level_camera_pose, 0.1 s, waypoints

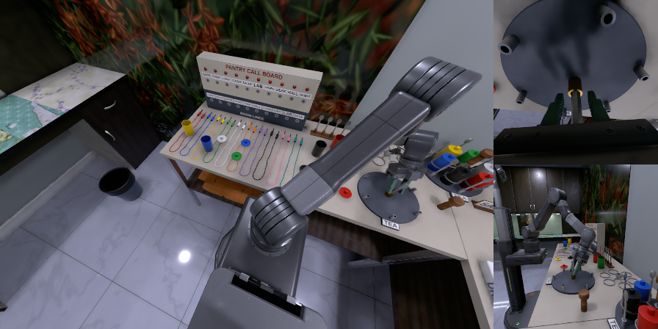R 634 644 310, -1 89 -46, 100 0 -2, 40. Base. Camera 699, 0 82 57, 100 0 0
R658661328499589454600500498040 B500500500

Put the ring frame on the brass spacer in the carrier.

R658655328499589454600500498040
